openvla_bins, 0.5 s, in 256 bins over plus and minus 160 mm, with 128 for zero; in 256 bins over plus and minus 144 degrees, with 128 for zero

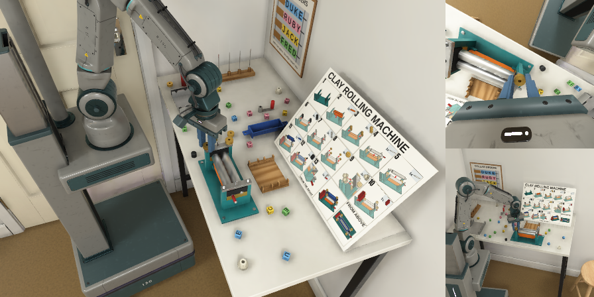R -46 -10 960, 0 70 72, -78 -45 43, 24. Camera 796, 0 -70 -72

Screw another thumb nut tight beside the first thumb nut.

128 128 128 128 141 142 0
